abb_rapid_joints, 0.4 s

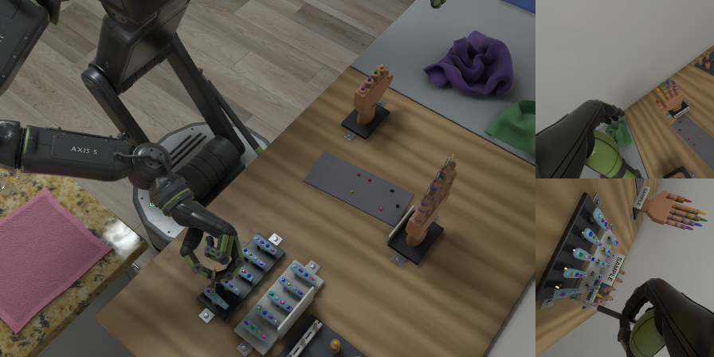R joints 55 73 -90 113 -15 -49 24, 515 -401 914, 60 -69 -41, 71 69 -11, 1, tips 17 39 107, 18 56 110, 4 55 115, -10 43 56, -22 42 51. L joints 103 30 -73 98 70 -97 64, 522 94 1201, 0 0 -100, -100 0 0, 96, tips 15 12 123, 21 -106 124, 4 -106 125, -13 -107 122, -28 -104 102. Torso joints 460. Base. Camera 834 -586 1757, -38 40 -84, 77 64 -4
T_ROB_R: MoveAbsJ [55.3,72.8,-90.0,113.2,-14.9,-49.1,24.4], vmax, fine, tool0;
T_ROB_R: g_MoveTo 1.2;
T_ROB_R: Set_thumb [17.0,39.2,107.2];
T_ROB_R: Set_index [18.3,55.6,110.1];
T_ROB_R: Set_middle [4.0,55.2,115.1];
T_ROB_R: Set_ring [-10.1,42.6,56.3];
T_ROB_R: Set_little [-21.8,42.0,51.2];
T_ROB_L: MoveAbsJ [102.9,30.4,-73.1,98.4,70.0,-96.8,63.7], vmax, fine, tool0;
T_ROB_L: g_MoveTo 96.0;
T_ROB_L: Set_thumb [15.1,12.0,123.1];
T_ROB_L: Set_index [21.1,-105.7,124.2];
T_ROB_L: Set_middle [4.0,-106.2,125.3];
T_ROB_L: Set_ring [-12.5,-106.9,121.5];
T_ROB_L: Set_little [-28.1,-104.4,102.2];
Set_torso [460.4];
Set_base [0.0,0.0,0.0];

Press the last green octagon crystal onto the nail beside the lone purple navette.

T_ROB_R: MoveAbsJ [54.8,72.5,-90.0,112.8,-15.4,-49.4,25.1], vmax, fine, tool0;
T_ROB_R: g_MoveTo 0.5;
T_ROB_R: Set_thumb [19.7,55.7,93.6];
T_ROB_R: Set_index [23.8,34.2,92.5];
T_ROB_R: Set_middle [4.6,49.7,111.7];
T_ROB_R: Set_ring [-10.2,42.7,56.1];
T_ROB_R: Set_little [-21.4,42.1,51.3];
Set_base [-0.1,0.1,0.0];
